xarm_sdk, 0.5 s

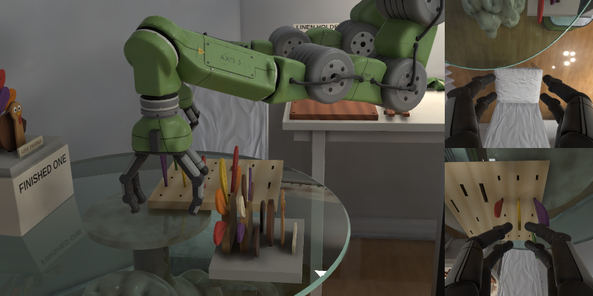R 620 -123 184, -2 -34 -94, 100 1 -2, 19, tips 18 -18 146, 18 18 147, -18 18 147, -18 -18 147. L 503 502 259, 0 0 -100, -100 0 0, 79, tips 18 48 147, 18 -47 147, -18 -47 147, -18 47 147. Base. Camera 267 1365 651, 15 -93 -32, -99 -15 -3
right.set_servo_cartesian([619.7, -123.3, 183.9, -178.8, 19.9, 90.8])
right.set_gripper_position(129)
right.move_thumb(18.4, -17.5, 146.5)
right.move_index(18.4, 17.6, 146.7)
right.move_middle(-18.4, 17.7, 147.0)
right.move_ring(-18.4, -18.1, 146.7)
left.set_servo_cartesian([502.8, 502.2, 259.2, -179.7, -0.2, -90.2])
left.set_gripper_position(532)
left.move_thumb(18.5, 47.7, 147.0)
left.move_index(18.4, -47.2, 146.6)
left.move_middle(-18.4, -47.4, 146.9)
left.move_ring(-18.4, 47.4, 146.9)
base.move(0.0, 0.0, 0.0)

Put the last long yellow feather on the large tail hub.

right.set_servo_cartesian([619.9, -123.6, 150.6, -178.2, 20.0, 90.5])
right.set_gripper_position(127)
right.move_thumb(18.4, -17.0, 146.4)
right.move_index(18.4, 17.0, 146.7)
right.move_middle(-18.4, 17.1, 147.0)
right.move_ring(-18.4, -17.3, 146.7)
left.set_servo_cartesian([502.8, 502.3, 259.1, -179.7, -0.2, -90.2])
left.set_gripper_position(538)
left.move_thumb(18.4, 47.2, 147.0)
left.move_index(18.4, -48.1, 146.5)
left.move_middle(-18.4, -47.7, 146.9)
left.move_ring(-18.4, 47.1, 146.7)
